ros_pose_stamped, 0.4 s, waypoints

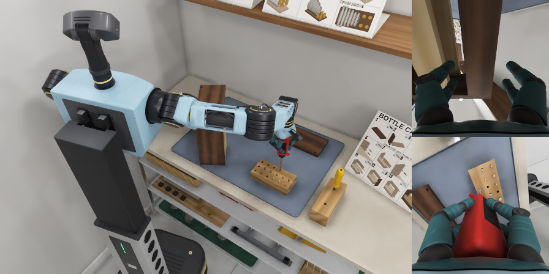R 346 -547 205, -1 0 -100, -81 58 1, 17, tips 19 -17 129, 19 17 129, -19 18 130, -19 -18 130. L 495 -71 174, 29 -96 0, 96 29 0, 87, tips 19 52 131, 19 -51 131, -19 -52 131, -19 51 131. Base. Camera -673 -710 1291, 63 32 -71, 38 -92 -8
right_pose: {position: {x: 0.3463, y: -0.5466, z: 0.2046}, orientation: {x: 0.456, y: -0.890, z: -0.002, w: 0.002}}
right_gripper: {position: 0.0170}
right_thumb: {thumb_x: 0.0191, thumb_y: -0.0166, thumb_z: 0.1292}
right_index: {index_x: 0.0186, index_y: 0.0165, index_z: 0.1295}
right_middle: {middle_x: -0.0186, middle_y: 0.0177, middle_z: 0.1298}
right_ring: {ring_x: -0.0186, ring_y: -0.0180, ring_z: 0.1298}
left_pose: {position: {x: 0.4951, y: -0.0711, z: 0.1736}, orientation: {x: 0.423, y: 0.567, z: -0.423, w: 0.567}}
left_gripper: {position: 0.0865}
left_thumb: {thumb_x: 0.0185, thumb_y: 0.0516, thumb_z: 0.1306}
left_index: {index_x: 0.0186, index_y: -0.0511, index_z: 0.1314}
left_middle: {middle_x: -0.0186, middle_y: -0.0515, middle_z: 0.1314}
left_ring: {ring_x: -0.0186, ring_y: 0.0509, ring_z: 0.1312}
base: {forward: 0.0000, left: 0.0000, turn_left: 0.000}

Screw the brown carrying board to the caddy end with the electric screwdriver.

right_pose: {position: {x: 0.3455, y: -0.5463, z: 0.1987}, orientation: {x: 0.455, y: -0.890, z: -0.004, w: -0.001}}
right_gripper: {position: 0.0030}
right_thumb: {thumb_x: 0.0179, thumb_y: 0.0115, thumb_z: 0.1149}
right_index: {index_x: 0.0206, index_y: -0.0273, index_z: 0.0945}
right_middle: {middle_x: -0.0166, middle_y: -0.0280, middle_z: 0.0910}
right_ring: {ring_x: -0.0166, ring_y: 0.0270, ring_z: 0.0928}
left_pose: {position: {x: 0.4954, y: -0.0711, z: 0.1736}, orientation: {x: 0.423, y: 0.566, z: -0.422, w: 0.568}}
left_gripper: {position: 0.0863}
left_index: {index_x: 0.0186, index_y: -0.0515, index_z: 0.1314}
left_middle: {middle_x: -0.0186, middle_y: -0.0514, middle_z: 0.1314}
left_ring: {ring_x: -0.0186, ring_y: 0.0517, ring_z: 0.1311}
